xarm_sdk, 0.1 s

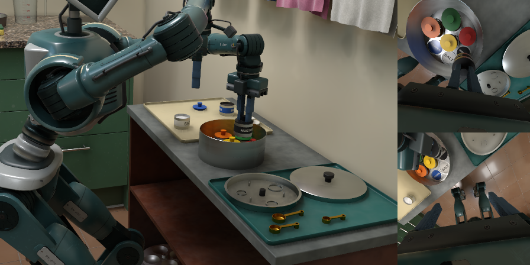R 352 8 1038, 0 0 -100, 0 -100 0, 110. L 498 84 911, 1 0 -100, 79 -62 1, 16. Base. Camera 353 -1499 1441, 1 94 -35, 100 1 6
right.set_servo_cartesian([352.4, 8.5, 1038.4, -179.9, 0.0, 0.0])
right.set_gripper_position(850)
left.set_servo_cartesian([498.0, 84.4, 911.3, 179.6, -0.2, 52.0])
left.set_gripper_position(125)
base.move(0.0, 0.0, 0.0)

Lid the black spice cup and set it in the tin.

right.set_servo_cartesian([352.3, 8.5, 1038.5, -179.9, 0.0, -0.1])
left.set_servo_cartesian([497.9, 84.6, 906.0, 179.6, -0.2, 52.0])
left.set_gripper_position(2)
base.move(0.0, -0.1, 0.0)
